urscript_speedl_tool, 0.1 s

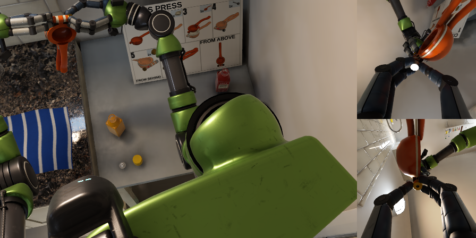R -273 862 581, -90 -27 -34, 37 -6 -93, 11, tips 0 -15 146, 12 12 147, -12 15 146. L -333 841 561, 92 24 32, -40 62 68, 4, tips 0 11 144, 12 -12 145, -12 -8 146. Base. Camera 1347, 0 94 33, 100 0 0

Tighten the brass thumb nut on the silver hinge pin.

speedl(in_tool([0.005, 0.006, 0.004, 0.02, 0.00, 2.09]), a=5) # right
rq_move(255) # right
set_thumb([0.000, 0.049, -0.018]) # right
set_index([0.000, -0.038, -0.010]) # right
set_middle([0.000, -0.039, -0.012]) # right
speedl(in_tool([-0.001, -0.004, 0.006, -0.01, 0.06, 1.90]), a=5) # left
rq_move(255) # left
set_thumb([0.000, 0.017, 0.007]) # left
set_index([0.000, 0.000, 0.000]) # left
set_middle([0.000, 0.000, 0.000]) # left
set_base([0.000, 0.000, 0.00])
